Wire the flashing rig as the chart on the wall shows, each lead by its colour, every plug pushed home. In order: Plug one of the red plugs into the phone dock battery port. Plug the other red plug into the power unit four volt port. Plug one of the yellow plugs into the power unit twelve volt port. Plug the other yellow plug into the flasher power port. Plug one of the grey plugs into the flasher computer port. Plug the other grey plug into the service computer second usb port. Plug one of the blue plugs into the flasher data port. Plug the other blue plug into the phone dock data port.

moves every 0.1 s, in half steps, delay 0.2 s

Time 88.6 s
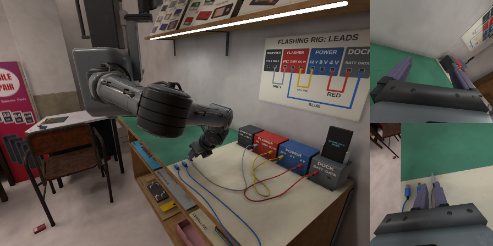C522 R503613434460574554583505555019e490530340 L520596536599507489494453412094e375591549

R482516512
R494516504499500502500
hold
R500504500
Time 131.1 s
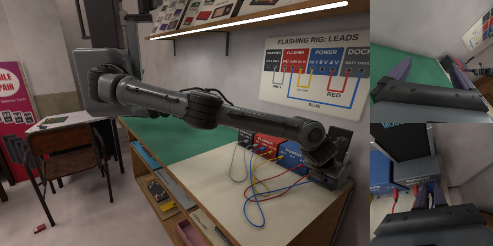C522 R624611387557574536553500415025e511540370 L519596536599507489494453412094e375591550

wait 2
R495492496
R490482493
R481466485
R468452479
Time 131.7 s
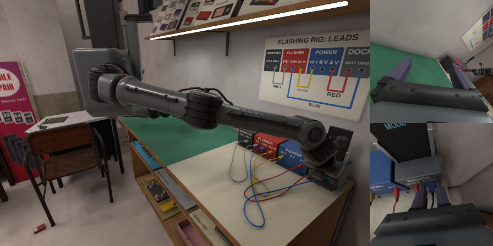C522 R623609386557574536553500415025e509538367 L519596537599507489494453412094e375591550

R456438472
R447434467
R442434463
R439442460
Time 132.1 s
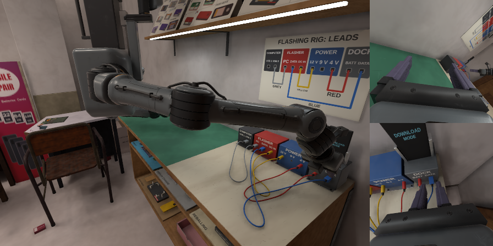C522 R612595379557574536553500415025e500531351 L519596536599507489494453412094e375591550

R444452464
R452464470
R466476478
R480486487
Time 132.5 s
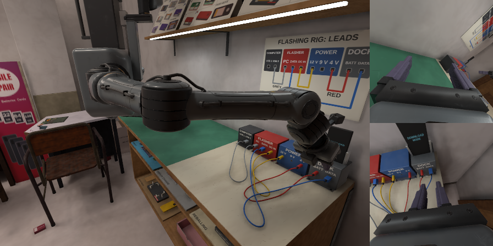C522 R602586372557574536553500415025e488527338 L519597536599507489494453412094e375591550

R491494496
hold
hold
R500500500
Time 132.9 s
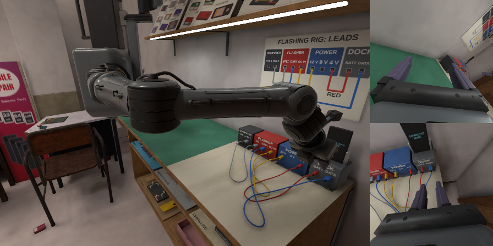C522 R599584371557574536553500415025e485526336 L519596536599507489494453412094e375591550

hold
hold
hold
hold
